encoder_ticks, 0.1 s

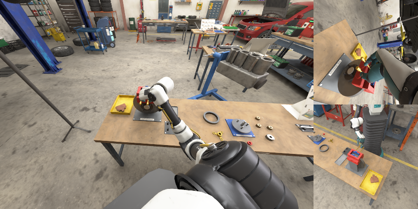R joints 19 23 123 33 -92 -43, 504 -291 284, 38 -31 -87, 63 77 0, 13, tips 15 27 125, 15 66 126, 6 44 74, -10 40 66, -22 39 60. Torso joints 403. Base. Head -35 44. Camera 63 -52 748, 57 -41 -71, -58 -81 0
2264,2311,3445,2421,1005,1560,13,15,27,125,15,66,126,6,44,74,-10,40,66,-22,39,60,403,0,0,2048,1645,2553

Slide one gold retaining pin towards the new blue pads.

2257,2305,3449,2409,1014,1552,13,15,27,125,14,66,125,6,44,75,-11,41,66,-21,39,60,403,0,0,2048,1645,2552
